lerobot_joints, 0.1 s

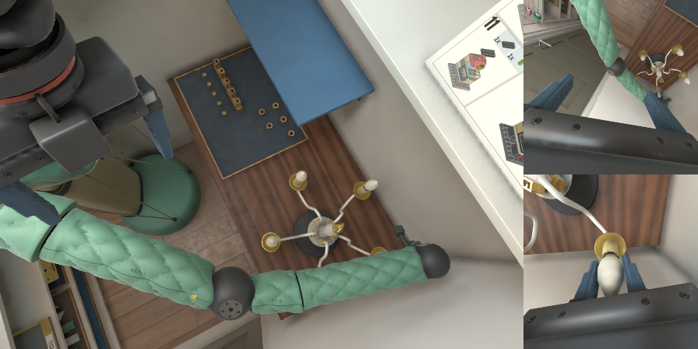R joints 66 31 -53 43 59 -91 66, 1029 -484 263, -1 1 -100, 88 48 -1, 34. L joints 124 2 -71 91 126 -89 43, 464 -317 933, -6 -28 -96, 83 51 -20, 110. Torso joints 917. Base. Camera 601 -400 1215, 5 24 -97, 99 -11 2
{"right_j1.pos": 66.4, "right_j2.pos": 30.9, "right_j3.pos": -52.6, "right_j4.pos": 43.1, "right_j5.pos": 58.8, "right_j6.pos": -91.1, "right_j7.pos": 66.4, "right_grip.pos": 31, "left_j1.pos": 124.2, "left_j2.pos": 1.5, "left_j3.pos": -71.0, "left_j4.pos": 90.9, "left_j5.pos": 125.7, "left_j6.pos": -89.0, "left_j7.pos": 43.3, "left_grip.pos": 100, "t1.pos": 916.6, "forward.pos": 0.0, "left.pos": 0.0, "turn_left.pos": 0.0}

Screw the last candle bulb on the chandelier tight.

{"right_j1.pos": 66.1, "right_j2.pos": 30.6, "right_j3.pos": -51.4, "right_j4.pos": 43.2, "right_j5.pos": 57.6, "right_j6.pos": -91.5, "right_j7.pos": 93.8, "right_grip.pos": 26, "left_j1.pos": 124.2, "left_j2.pos": 1.5, "left_j3.pos": -71.0, "left_j4.pos": 90.8, "left_j5.pos": 125.7, "left_j6.pos": -89.1, "left_j7.pos": 43.2, "left_grip.pos": 100, "t1.pos": 915.5, "forward.pos": 0.0, "left.pos": 0.0, "turn_left.pos": 0.0}
